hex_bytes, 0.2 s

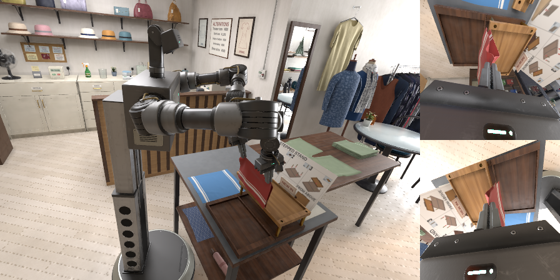R 299 539 730, 20 97 10, -89 23 -38, 3. L 217 535 916, 31 93 -17, 89 -23 38, 2. Base. Camera 854, 4 45 89, 100 -8 0

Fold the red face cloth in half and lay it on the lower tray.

8E584794782A7DB795F3F77F76C9627A37E67B5F40800800800
